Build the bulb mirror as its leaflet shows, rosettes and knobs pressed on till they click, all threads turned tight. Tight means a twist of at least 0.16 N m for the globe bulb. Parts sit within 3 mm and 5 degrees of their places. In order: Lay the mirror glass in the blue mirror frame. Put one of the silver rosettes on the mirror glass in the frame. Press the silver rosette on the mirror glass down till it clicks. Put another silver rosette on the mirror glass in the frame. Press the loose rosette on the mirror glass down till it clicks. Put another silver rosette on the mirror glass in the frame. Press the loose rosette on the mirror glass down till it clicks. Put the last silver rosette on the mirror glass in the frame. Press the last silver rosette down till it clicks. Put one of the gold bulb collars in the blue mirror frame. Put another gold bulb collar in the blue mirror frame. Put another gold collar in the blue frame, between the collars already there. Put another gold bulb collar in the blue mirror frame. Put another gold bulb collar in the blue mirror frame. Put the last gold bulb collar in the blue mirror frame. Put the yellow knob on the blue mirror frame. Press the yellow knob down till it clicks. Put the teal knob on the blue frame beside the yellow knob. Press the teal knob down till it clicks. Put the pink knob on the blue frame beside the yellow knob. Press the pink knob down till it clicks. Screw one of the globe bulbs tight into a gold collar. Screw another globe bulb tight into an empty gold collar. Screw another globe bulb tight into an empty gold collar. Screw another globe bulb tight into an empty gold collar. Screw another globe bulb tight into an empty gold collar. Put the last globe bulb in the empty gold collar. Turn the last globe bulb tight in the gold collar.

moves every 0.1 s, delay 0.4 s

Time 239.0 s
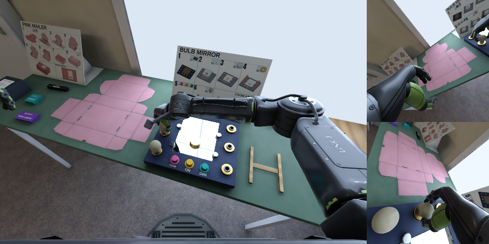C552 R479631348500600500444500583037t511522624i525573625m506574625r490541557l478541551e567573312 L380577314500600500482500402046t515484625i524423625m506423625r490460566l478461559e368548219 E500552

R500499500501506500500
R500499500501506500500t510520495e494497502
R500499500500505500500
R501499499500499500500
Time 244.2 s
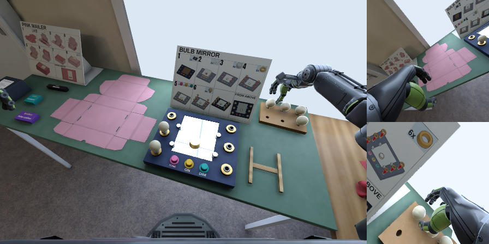C552 R610627392500600500504500600052t515513624i524580626m506580625r490540566l479539560e608566293 L380576314500600500482500402046t515484625i524423625m506423625r490460566l478461559e368548218 E500552

R498520500
R499521499t500506500i500495500m500495500
R501516499t500510500m500490500
R500509499t500505500i500495500m500496500
R500504499t500504500i500494500m500496500
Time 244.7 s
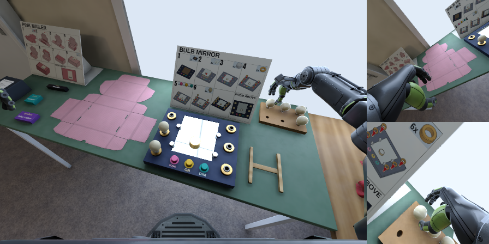C552 R610632393500600499503501600052t515513624i524580626m506580625r490540566l479539560e606569295 L380576314500600500482500402046t515484625i524423625m506423625r490460566l478461559e368548219 E500552

Rt501500500i500499500m500499500
Rt501506499i500498499m500496499r500500499l500500499
Rt501513498i499496499m500494499r500500497l501500497
Rt501516497i499493499m500493498
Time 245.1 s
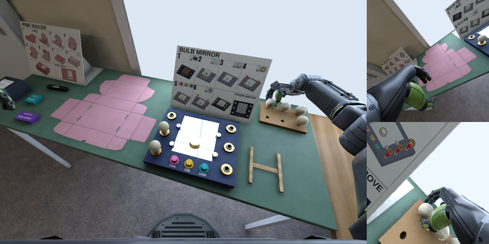C552 R610638393500600500504500600041t515519624i524575626m506574625r490540566l479539560e604572295 L380577314500600500481500402046t515484625i524423625m506423625r490460566l478461559e368548218 E500552

Rm500493498r500500497
Rt500513498m500492498r500500497l501500497
R501499499t500510498i500495499m500493498
Rr500500497
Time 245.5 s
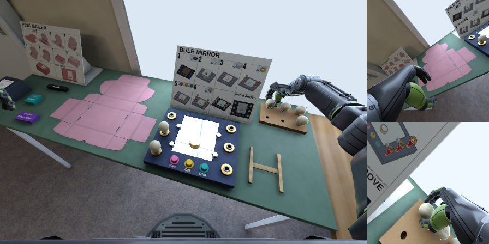C552 R610638393500600499504501600039t515520624i524574625m506574625r490540565l479539559e604572296 L380577314500600500482500402046t515484625i524423625m506423625r490460566l478461559e368548219 E500552

Rm500494499r500500497l500500498
R500497499l500500498
R500491499
R501481499r500501498l500501499
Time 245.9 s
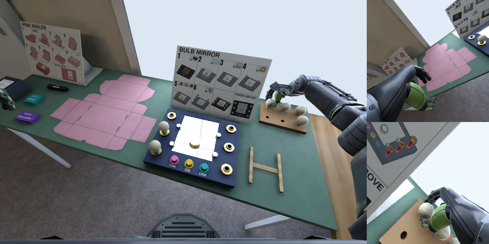C552 R610638393500600499504501600038t515520624i524573625m506574625r490540561l479539555e604572296 L380577314500600500482500402046t515484625i524423625m506423625r490460566l478461559e368548219 E500552

R501465499e511480496
R500452498
R497450491500499500500t501512498m500493498r499501499l500501499
R493457481500497500500t501511498m500494498
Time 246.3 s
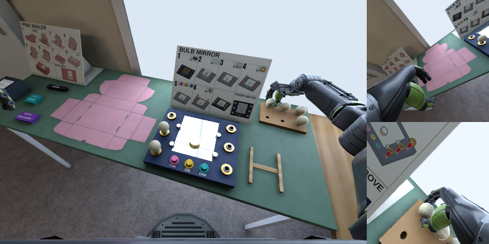C552 R609637393500600500504500600038t515520624i524573625m506573625r491540558l479539553e604571295 L380577314500600500481500402046t515484625i524423625m506423625r490460566l478461559e368548218 E500552

R487473468500494500500t501512498m500493498r499502499l500501499
R481488456500491501500t501514498i499495499
R478498447499490501500t501515497i499494499m500492498
R476500443499489501500t501516497i499493499r500501500
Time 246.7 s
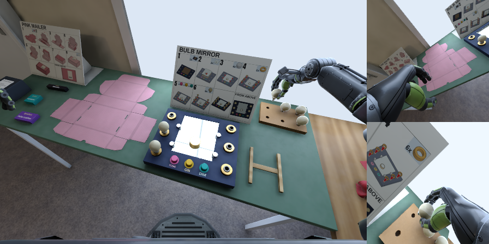C552 R609617390500600500502500600038t515520624i524573625m506573625r490541557l479541552e614560289 L380576314500600500481500402046t515484625i524423625m506423625r490460566l478461559e368548218 E500552

R475501443500488501500e521492458
R473501443500488501500
R469501445499487501500
R465501449499486501500
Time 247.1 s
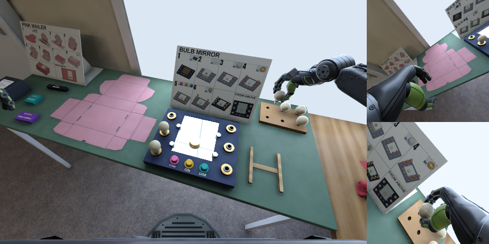C552 R602612374500600500492500600038t515520624i524573625m506573625r490542556l478541551e623558276 L380576314500600500482500402046t515484625i524423625m506423625r490460566l478461559e368548219 E500552

R456501459499483501500
R448501472499481500500
R442502489499480500500
R440502503499480501500t501513498i499495499
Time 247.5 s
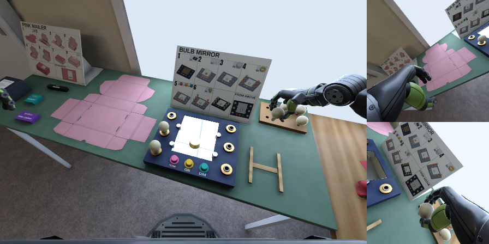C552 R590613350500600501474499597038t515520624i524572625m507573625r490543556l478541551e631556259 L380576314500600500482500402046t515484625i524423625m506423625r490460566l478461559e368548219 E500552

R441502515500481501500t501511498i499496499m499494498e480507549
R444501523500482501500
R445501526500483500500t501512498m500493498
R445501526500483500500t501514497i500494499
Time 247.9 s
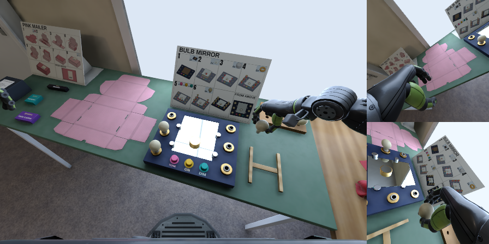C552 R569613337501600500449500586038t515520624i524572625m507573625r490543556l478541551e631557260 L380576314500600500481500402046t515484625i524423625m506423625r490460566l478461559e368548219 E500552

R445500526501483501500t501515497m500492498
R445500525501483501500t501516497i499493499
R445501525501483501500m500491498e451505540
R446501525501484500500e447504536
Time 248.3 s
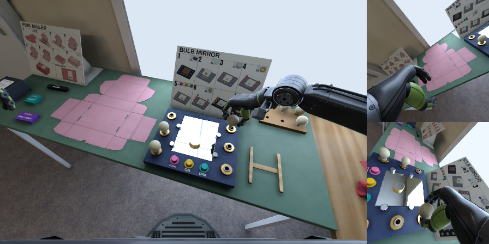C552 R544614345500600499428501569038t515520624i523573625m506573625r490543556l478541551e620560282 L380577314500600500481500402046t515484625i524423625m506423625r490460566l478461559e368548219 E500552

R446500526501484500500e442505532
R446500525500483501500e436507527
R450501524501484501500e434503522
R456503521501486500500e435502514
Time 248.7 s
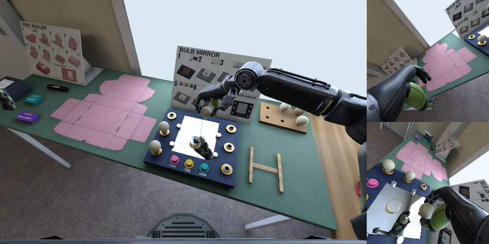C552 R519615357500600499412500548038t515520624i524573625m506573625r490543556l478541551e600563300 L380577314500600500482500402046t515484625i524423625m506423625r490460566l478461559e368548219 E500552

R468510515501490500500
R480517509501494501500
R493516505501497500500
R499509501
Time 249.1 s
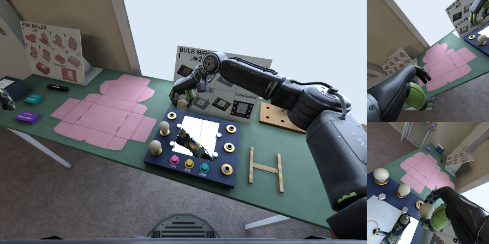C552 R495616368500600499403500524038t515520624i524573625m506573625r490543556l478541551e573565312 L380577314500600500481500402046t515484625i524423625m506423625r490460566l478461559e368548218 E500552

R502503500t501511498i500496499m500494498
R501500499
hold
hold
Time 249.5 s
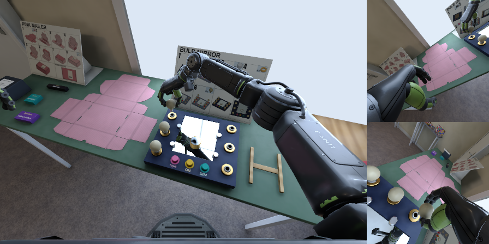C552 R485622372500600499401500513038t515520624i524573625m506573625r490543556l478541551e556568314 L380577314500600500481500402046t515484625i524423625m506423625r490460566l478461559e369548218 E500552

hold
hold
R502502497
R503506495
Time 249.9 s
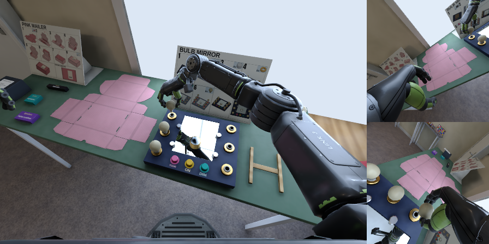C552 R485623373500600500401500513038t515520624i524573625m507574625r490543556l478541551e555569313 L380577314500600500482500402046t515484625i524423625m506423625r490460566l478461559e369548218 E500552

R503509496
R502510498
R501508499
R501505499500502500500
R501502499500513500500
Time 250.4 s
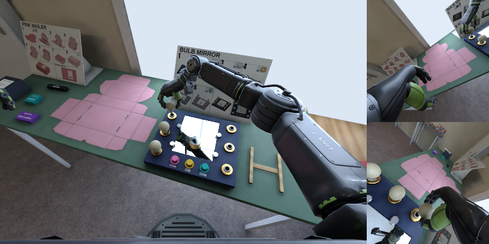C552 R485625372500600500401500513038t515520624i524573625m507574625r490543556l478541551e556570313 L380577314500600500482500402046t515484625i524423625m506423625r490460566l478461559e369548218 E500552

R501500499500524500500
R501499499501529500500e521491501
R500499499501531500500
R500499500500531501500
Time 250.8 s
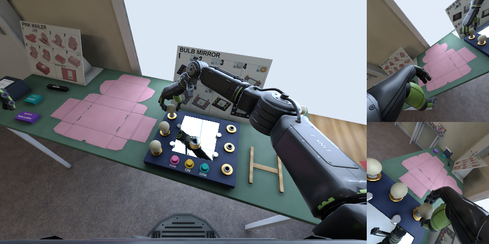C552 R485629372500600500401500514038t515520624i524573625m507574625r490543556l478541551e556572313 L380577314500600500481500402046t515484625i524423625m506423625r490460566l478461559e369548218 E500552

R500499500500528501500
R500499500500518500500
Rt502513498i499495500m499493498
Rt502515497m499492498
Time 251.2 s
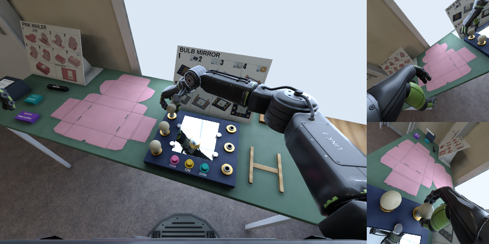C552 R485629372501600501415500552038t515520624i524573625m507574625r490543556l478541551e564569313 L380576314500600500482500402046t515484625i524423625m506423625r490460566l478461559e368548219 E500552

Rt502517497i499494499m499491498
Rm500492498
hold
Rt501513497i499496499m500494498
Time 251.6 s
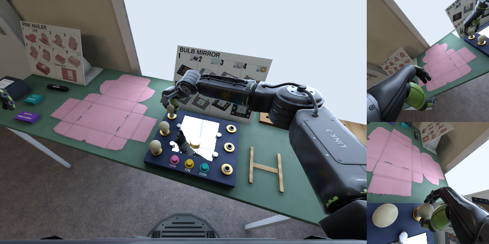C552 R485629372500600500432500573038t515520624i524572625m507573625r490543556l478541551e565566314 L380576314500600500482500402046t515484625i524423625m506423625r490460566l478461559e368548219 E500552

R501499499t500504500i500499500m500498500
R501498499t500499500i500501500m500501500
R502498499t500497500i500503500m500503500
R501498498t500497500i500504500m500504500
R496498498
R489499499t500499500i500502500r500499502l500499501
R482499501r500498504l501497503e479498502
